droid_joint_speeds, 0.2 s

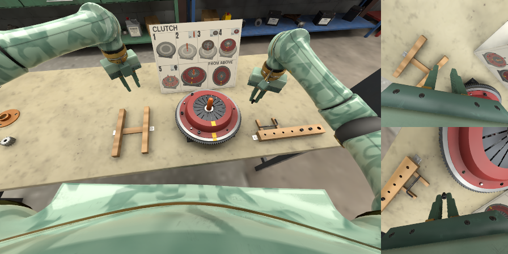R joints 58 39 -45 96 116 -141 -62, 500 -260 120, 0 0 -100, 37 93 0, 12. L joints 92 44 -88 92 121 -108 -60, 522 245 159, 1 0 -100, 62 -79 0, 30. Torso joints 350. Base. Camera 128 1 528, 49 1 -87, 2 -100 0

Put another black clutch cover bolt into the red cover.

[0.36, -0.75, -0.26, -0.68, -0.28, 0.02, 0.09, 1.00, 0.00, 0.00, 0.00, 0.00, 0.00, 0.00, 0.00, 0.73, 0.000, 0.000, 0.000, 0.00]
